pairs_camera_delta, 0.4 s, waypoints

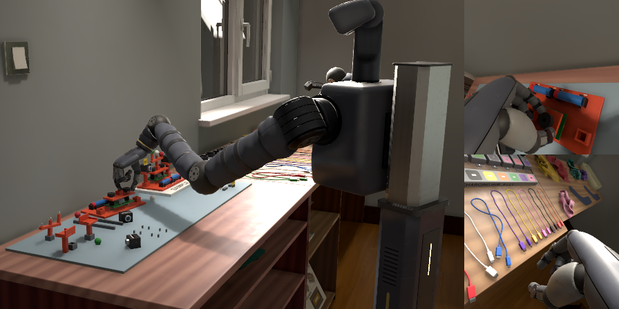R 372 -116 2198, 7 97 23, -9 -22 97, 13, tips 15 27 124, 15 66 126, 7 44 74, -10 40 66, -22 39 60. L -335 104 1773, -1 98 21, 96 -5 28, 11, tips 16 -28 124, 15 -66 126, 6 -43 74, -10 -40 66, -21 -40 59. Base. Camera 551, 2 -98 -21

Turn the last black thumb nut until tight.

R: position x=+0 y=+0 z=+0 grip=-1 thumb thumb_x=+0 thumb_y=+0 thumb_z=+0 index index_x=+0 index_y=+0 index_z=+0 middle middle_x=+0 middle_y=+0 middle_z=+0 ring ring_x=+0 ring_y=+0 ring_z=+0 little little_x=+0 little_y=+0 little_z=+0 | L: position x=+0 y=+0 z=+0 rotation rx=-0.5 ry=+27.8 rz=+6.2 grip=-11 thumb thumb_x=+0 thumb_y=-7 thumb_z=-2 index index_x=+1 index_y=+10 index_z=-2 middle middle_x=+0 middle_y=+0 middle_z=-1 ring ring_x=+0 ring_y=+0 ring_z=+0 little little_x=+0 little_y=+0 little_z=+0 | base forward=+0 left=+0 turn_left=+0.0
